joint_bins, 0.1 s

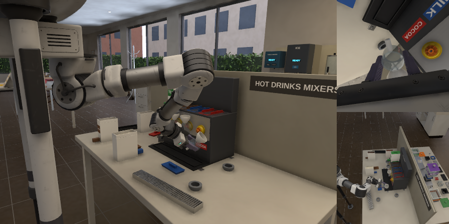R joints 47 104 -127 131 16 -72 -25, 742 14 876, 81 -12 -58, 42 80 43, 45. Torso joints 682. Base. Camera 58 -710 1246, 58 78 -21, 80 -60 0

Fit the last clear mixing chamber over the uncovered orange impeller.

120 124 120 127 107 113 119 82 128 128 128 128
